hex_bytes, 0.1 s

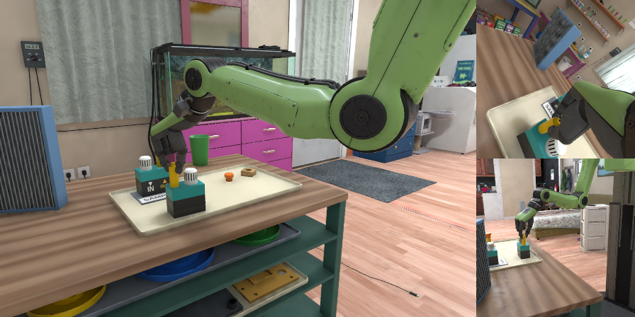R -145 187 632, 3 98 18, -86 -6 50, 5, tips 14 32 124, 15 61 126, 7 45 63, -10 43 55. Base. Camera 302, 0 26 97, 100 1 0

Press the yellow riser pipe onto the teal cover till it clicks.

80B8007F6800800800EB88007F38047FF80F802800800800800800800800800800
